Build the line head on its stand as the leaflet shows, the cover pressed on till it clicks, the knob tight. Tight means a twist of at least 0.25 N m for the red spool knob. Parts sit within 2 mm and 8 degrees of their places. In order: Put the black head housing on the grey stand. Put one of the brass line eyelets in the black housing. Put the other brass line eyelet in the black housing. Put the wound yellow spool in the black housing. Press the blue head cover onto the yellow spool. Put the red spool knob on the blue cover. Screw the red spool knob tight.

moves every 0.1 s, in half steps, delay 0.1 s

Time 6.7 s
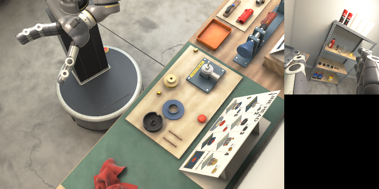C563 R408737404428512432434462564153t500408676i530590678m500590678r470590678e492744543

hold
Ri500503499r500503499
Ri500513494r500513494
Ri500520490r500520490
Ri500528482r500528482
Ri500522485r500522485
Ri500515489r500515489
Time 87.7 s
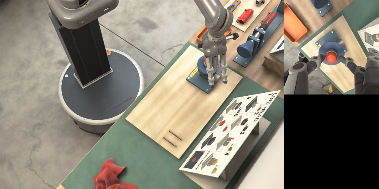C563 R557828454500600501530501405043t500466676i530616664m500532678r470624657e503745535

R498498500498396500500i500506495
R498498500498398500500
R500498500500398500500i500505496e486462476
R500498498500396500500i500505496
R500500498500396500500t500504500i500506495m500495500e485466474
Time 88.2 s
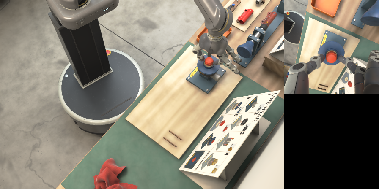C563 R557828454500600501597500475043t500466676i530619662m500532678r470624657e498733529

R500498500500398500500t500505500
R500498500498404500500m500494500
R500498500498442500500t500505500m500495500
R498500500500482500500t500502500m500495499
Rt500507498i500497502m500487496r500496503
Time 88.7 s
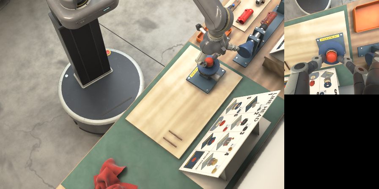C563 R557828454500600500581500558035t500470676i530625657m500528679r470624657e494724522

Rt500512496i500493506m500480492r500493506
Rt500514495i500493506m500478491r500493506
Rt500515496i500492506m500477492r500492506
R498498500500524500500t500514496i500492506r500492506e506512511
R498498500500564500500i500492506r500492506
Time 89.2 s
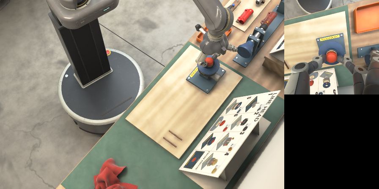C563 R557828454500600500581500559031t500472675i530617663m500526678r470617663e494724522

R500500500500592500500i500492505r500492505e517532528
R500500500500600500500i500492505r500492505
R500500500500600500500i500492505r500493504e517534526
R500500500500600500500i500492505r500492504
R500500500500600500500e514540524
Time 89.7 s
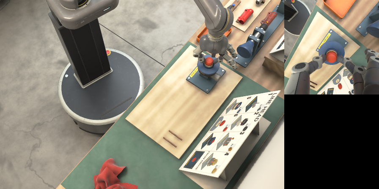C563 R557828454500600500598500481031t500472676i530606671m500526678r470605671e498733529

R500500500500600498500i500496502r500494503
R500500500500600500500r500494503e514544522
R500500500500600500500
R502500500500598500500i500498501
R502500500500598500500e511544514
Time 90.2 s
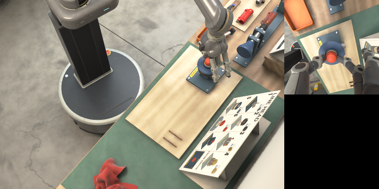C563 R556828454500600500538500408031t500472676i530599675m500526678r470596676e502744535

R502500500500600500500
R502500500500600500500e510546508
R502500498500600500500
R502500498500600500500e507546505
R502500498498600500500
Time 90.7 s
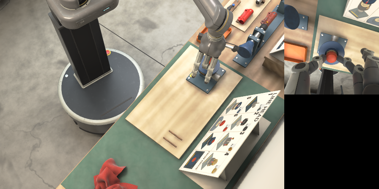C563 R556828454500600501445500416031t500472676i530598676m500526678r470595676e505756538

R502500498498600500500e506546501
R502500498500600500500
R501500496500598500500e505548493
R499500496500598500500
R499500496500600500500
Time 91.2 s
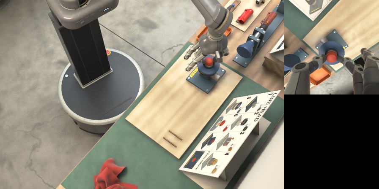C563 R557828454500600500400500498031t500472676i530598676m500526678r470595676e507770538

R499500496500600500500e502546487
R499500496500600500500
R499500496500600500500
R497500496502600500500t500512496m500478492e499546480
R497500496502600500500
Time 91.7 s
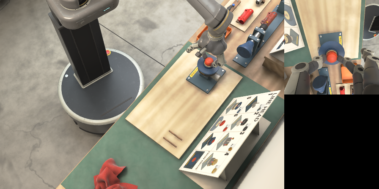C563 R557828454500600500442500582031t500472676i530598676m500526678r470595676e507782536

R497500496500600502500
R497500496500578502500t500506498m500489497
R497500496500540500500t500501500m500500501
R498500498502514500500t500499500m500501500
Rt500497500m500502500
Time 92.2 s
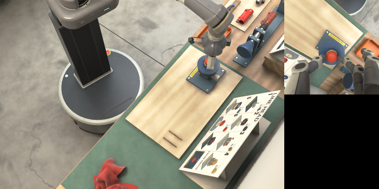C563 R557828454500600500514500599032t500472676i530598676m500527679r470595676e506791532

R498502498500500500500t500496500m500503499
Rt500495500i500508496m500505499r500508496
Ri500516491r500517491
Ri500520487m500502500r500520488
R500498500500476500500t500499500i500516489r500519487
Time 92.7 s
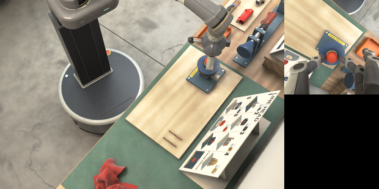C563 R557828454500600500516500599042t500467676i530605672m500532678r470602673e506791532

R500498500500434500500i500509492r500513490
R500498500500406500500i500509493r500510492
R500500500500398500500i500506494r500506495e503460516
R500500500500398500500i500505496
R500500500500400500500e499462516
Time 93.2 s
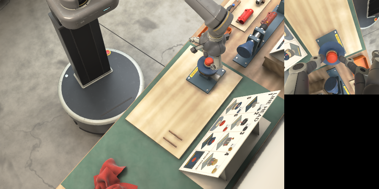C563 R557828454500600501454499589044t500466676i530622659m500532678r470623658e507783535

R500498500500400498500r500501499
R498498500500400498500
R498498500498400500500e499458508
R500498500498398500500
R500500500500398500500e496456503
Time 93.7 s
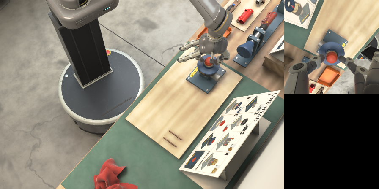C563 R556828454500600501401500510044t500466676i530625657m500532678r470624657e507771538

R500498500500400500500
R500498500500400500500e494458501
R500498500500400498500
R498500500498400498500
R498498500498400500500e491456497
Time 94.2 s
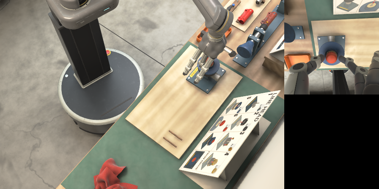C563 R557829454500600501437501422044t500466676i530625657m500532678r470625657e505758538

R500498500500400500500
R500500500500398500500e490456490
R498498500500398500500
R498498500500400500500e489460486
R500498500500400500500
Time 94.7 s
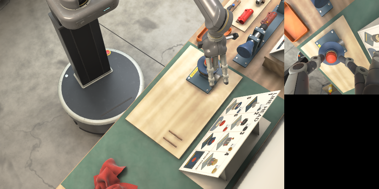C563 R557829454500600501531501405044t500466676i530625657m500532678r470625657e503745535

R500500500500400500500
R500498498500400498500e487462482
R498498498500400498500
R500500500498400500500
R500500500498398500500e484466476
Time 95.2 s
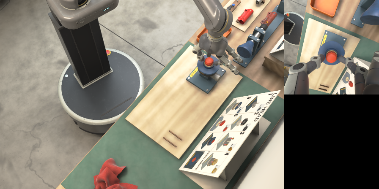C563 R556828454500600501596500473044t500466676i530625657m500532678r470625657e499733529

R500498500500398500500t500505500m500495500
R500498500500400500500e485470472
R500498500500424500500t500505500m500495500
R500500500500466500500t500505500m500495500
R500500500t500504499m500493498r500499501
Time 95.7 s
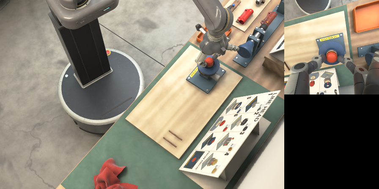C563 R557828454500600500580500560036t500470676i530625657m500529678r470625657e494725522

R498500500500500500500t500509497i500496503m500485495r500493506
Rt500514495i500492507m500477492
R500500500i500492507m500478492r500492506
R500500500500524500500t500514496i500492506m500477492r500492506
R498500500500566500500i500492506r500492506e512522522
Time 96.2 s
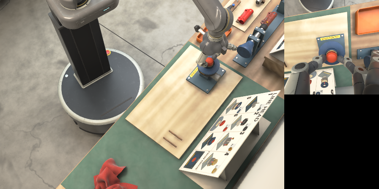C563 R557828454500600500578500563032t500472675i530619662m500527678r470618662e494724522

R498500500500594500500i500493505r500492505
R500500500500602500500i500492505r500492505e517534529
R500500500500602500500i500493505r500492505
R500500500500600500500t500514495i500494504r500492505e517538526
R500500500500600500500i500495503r500492505
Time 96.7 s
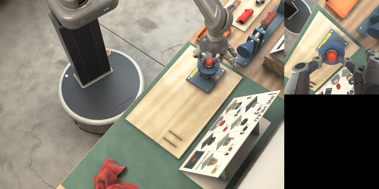C563 R556828454500600500599500484032t500472676i530607670m500526678r470606670e498732529

R500500500500602500500i500500499r500493504e514542522
R502500500500602500500i500501499
R502500500500600500500i500498501e513544518
R502500500500600500500i500495503
R502500500500600500500e511546516
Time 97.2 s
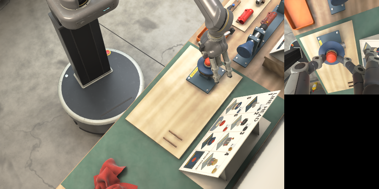C563 R556828454500600500541500409032t500471676i530605672m500526678r470598676e502744535

R502500500500602498500
R502500500500602498500
R502500498500600500500e509550507
R502500498500600500500
R502500498500600500500
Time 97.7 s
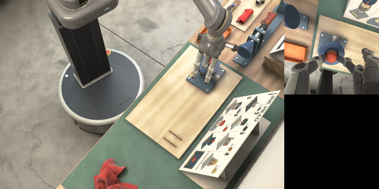C563 R556828454500600500447500415032t500471676i530600675m500526678r470597676e505757538

R502500498500600500500e506546499
R501500496500602500500
R501500496500602500500e505548493
R501500496500600500500
R499500496500600500500
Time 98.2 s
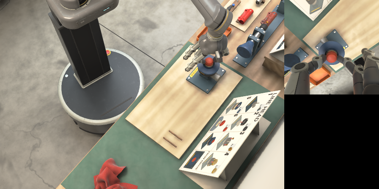C563 R557829454500600500400500498032t500472675i530600675m500526678r470597676e506770539

R499500496500602500500e502546487
R499500496500602500500
R497500496500602500500e501546482
R497500494502602500500
R497500496502600500500
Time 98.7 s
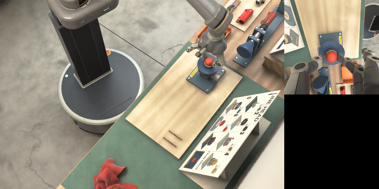C563 R557829454500600500443500583032t500472675i530600675m500526678r470597676e507783536

R497500496500600502500e496542478
R497500496500580502500t500507498m500489497
R497500496500542500500t500501500m500500501
R498500498502514500500t500499500m500501500
Rt500497500m500502500
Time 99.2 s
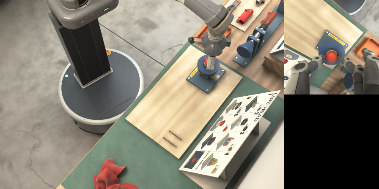C563 R557829454500600500517500599033t500471675i530600675m500527678r470597676e506792532

R498502498500500500500t500496499m500503499
Rt500497500
Rm500503500
R500498498500476500500i500507496m500502500r500508496
R500498500500434500500t500499500i500514491r500516491
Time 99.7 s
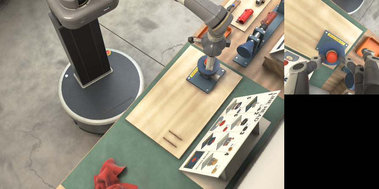C563 R557829454500600500518500598040t500467675i530600675m500531678r470597676e506792532

R500498502500408500500i500519487r500520487
R498500500500400500500t500499500i500517488r500516488e503464516
R498500500500400498500i500512490r500510492
R500500498500400498500i500507494r500509493
R500498500498400500500
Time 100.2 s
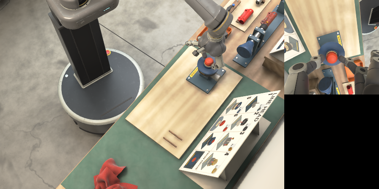C563 R556829454500600501440500580043t500466675i530620661m500532678r470615665e507782536

R500498502498400500500i500503498e500460512
R500498502500402500500r500504497
R500498500500402500500
R500498498498402498500e497458507
R500498500498402498500
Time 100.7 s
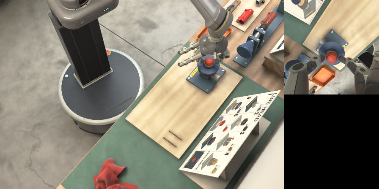C563 R557829454500600501400500495043t500466675i530625657m500532678r470624657e507768538

R500500502500400500500e496456499
R498498500500400500500
R498498498500402500500e493458497
R500498500500402500500
R500500502500400500500
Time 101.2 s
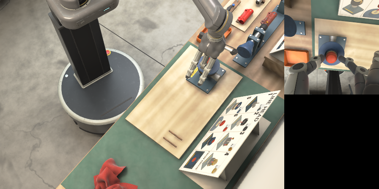C563 R556829454500600501448501414043t500466675i530625657m500532678r470624658e505756538

R498500500498400500500e491458493
R498498498498402498500
R500498500500402500500e488458488
R500498500500402500500
R500500500500400500500e487460484
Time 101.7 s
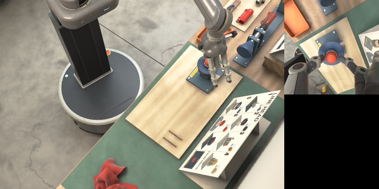C563 R557829454500600500542500409043t500466675i530625657m500532678r470624658e502744535

R498498500500400500500
R500498500500402500500e486464480
R500500500500402500500
R500500500500400500500
R500498500500400500500t500504500m500495500e484466476
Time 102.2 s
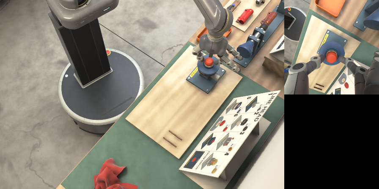C563 R557829454500600501599500484043t500466675i530625657m500532678r470624658e498732529

R498498498500402500500
R500500500500424500500m500495500
R500498500500466500500t500504500m500499500
Rt500504501
R500500500t500502500m500495499
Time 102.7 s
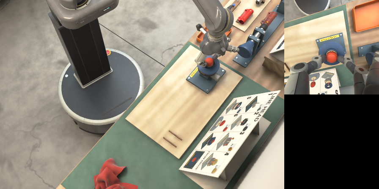C563 R557829454500600501584500555035t500470675i530625657m500528678r470624658e495725522

Rt500507498i500497503m500486496r500498502
R500500500500526500500t500512496i500493506m500478493r500494505e506512513
R500500500500568500500t500513495i500492506m500478492r500490508
R498500500500596500500t500514495i500492506m500477492r500491507e515532530
R498500500500606500500i500492506r500492506
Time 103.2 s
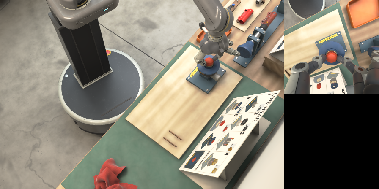C563 R557829454500600500595500532031t500472676i530619662m500526678r470618662e496728525

R500500500500606500500i500492505r500492505e517540529
R500500500500606500500i500492505r500492505
R500500500500606500500i500492505r500493505
R500500500500606500500i500492505r500492504e514542522
R500500500500604500500i500492505r500495503
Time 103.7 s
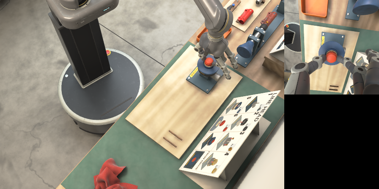C563 R557829454500600501576500435031t500472675i530608669m500526678r470607671e501738532

R500500500500604500500i500492504r500499500e514550520
R500500500500606500500i500494503r500497501
R502500500500606500500
R502500500500606500500i500496502e510550510
R502500498500606500500r500496502
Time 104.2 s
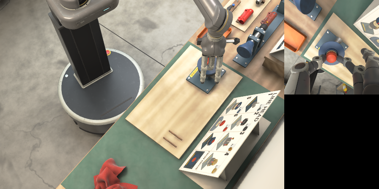C563 R556829454500600500483500401031t500472675i530597675m500525678r470600674e504751537

R502500498500604500500
R502500498500604500500e507550503
R502500498500606500500
R502500498500606500500e504550499
R500500498500606500500
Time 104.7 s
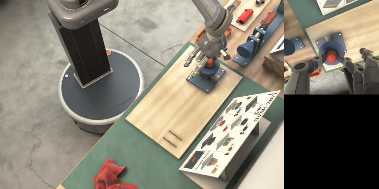C563 R557829454500600500407500464031t500472675i530595676m500526678r470596676e506765539

R499500496500604500500e505548491
R499500496502604500500
R499500496502606500500
R499500496500606500500e500550486
R499500496500606502500
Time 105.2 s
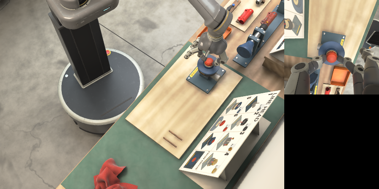C563 R557829454500600500421500561031t500472675i530595677m500526678r470596676e507778537

R499500496500606502500
R497500496500606500500e497544480
R497500496500584500500t500507498m500488497
R497502496502542500500t500501500m500500501
R497500496502514500500t500498500m500501500
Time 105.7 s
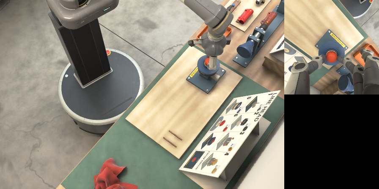C563 R557829454500600500505500600031t500472675i530595677m500526678r470596676e506790533

R498500498500502500500t500497500m500503500
R498502498t500496500m500503499
Rt500496500
Rt500498500m500502500
Rt500499500i500514493m500502500r500513493
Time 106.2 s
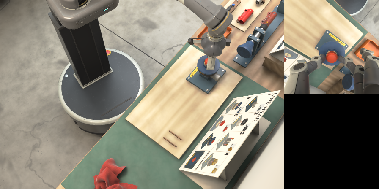C563 R557829454500600500511500599039t500468676i530595677m500530678r470596676e506791533

R500498500500492500500t500499500i500519490r500517490
R500498500500454500500i500518489r500521487
R500500500500414500500i500513491r500516489
R500500500500396500500i500510492r500512490e503462516
R500500500500394500500i500510492r500507494
